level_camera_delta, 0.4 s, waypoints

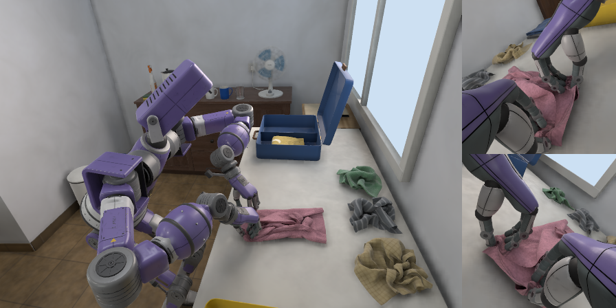R 1 671 655, 1 99 11, 91 -5 41, 10, tips 16 34 125, 21 60 125, 4 59 125, -12 57 122. L 2 673 751, -2 99 -12, -80 6 60, 15, tips 15 -30 124, 21 -60 125, 4 -60 125, -12 -59 122. Base. Camera 690, -4 49 87, 100 7 0

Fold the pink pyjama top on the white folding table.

R500504500499500502490t499508500i500491500m500504501r500491499 L500504500502500501489t499493500i500509500m500500500r500509500 B500500500
